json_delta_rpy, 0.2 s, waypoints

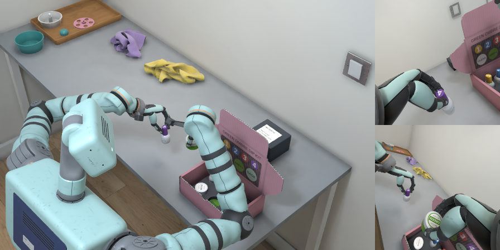R 511 -1 1028, -10 26 -96, 93 36 0, 36, tips 13 13 105, 18 61 105, 3 62 105. L 554 175 931, 14 -38 -92, -99 -3 -14, 12, tips 13 -25 105, 18 -51 106, 3 -49 106. Base. Camera -283 -774 2070, 53 53 -67, 71 -71 0

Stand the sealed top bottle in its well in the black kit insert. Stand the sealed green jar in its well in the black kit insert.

{"right": {"position": {"x": 0.7, "y": 1.8, "z": -0.4}, "rotation": {"roll": 0.1, "pitch": -0.3, "yaw": -0.7}, "grip": 0.26, "thumb": {"thumb_x": 1.0, "thumb_y": 18.1, "thumb_z": -3.2}, "index": {"index_x": -0.6, "index_y": -10.9, "index_z": -2.2}, "middle": {"middle_x": 0.3, "middle_y": -6.7, "middle_z": -2.2}}, "left": {"position": {"x": 0.6, "y": 1.5, "z": -0.6}, "rotation": {"roll": -0.2, "pitch": 0.1, "yaw": -0.4}, "grip": 0.00, "thumb": {"thumb_x": 1.4, "thumb_y": -11.7, "thumb_z": -3.1}, "index": {"index_x": -0.6, "index_y": 7.5, "index_z": -2.4}, "middle": {"middle_x": 0.2, "middle_y": 3.3, "middle_z": -1.3}}, "base": {"forward": -19.3, "left": -26.1, "turn_left": -2.6}}
